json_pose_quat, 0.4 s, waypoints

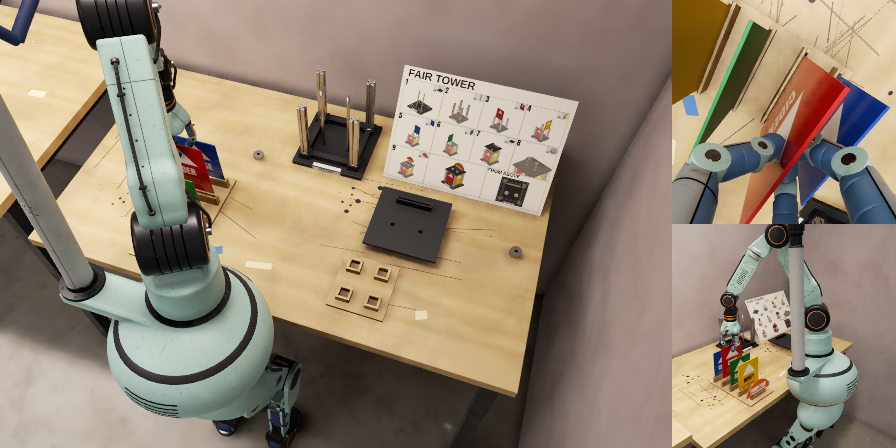R 316 212 193, 0 1 -100, 100 0 0, 0, tips 0 -8 146, 4 4 146, -5 5 145. Base. Camera -452 -474 1252, 53 20 -82, 33 -94 -2
{"arm": {"position": [0.316, 0.212, 0.193], "rotation": [0.001, -0.708, -0.707, -0.002], "gripper": 0.000, "thumb": [0.000, -0.008, 0.146], "index": [0.004, 0.004, 0.146], "middle": [-0.005, 0.005, 0.145]}, "base": [0.000, 0.000, 0.000]}

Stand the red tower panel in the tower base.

{"arm": {"position": [0.352, 0.134, 0.326], "rotation": [0.002, -0.707, -0.707, -0.001], "gripper": 0.045, "thumb": [0.000, 0.023, 0.122], "index": [-0.030, -0.018, 0.107], "middle": [0.029, -0.016, 0.107]}}
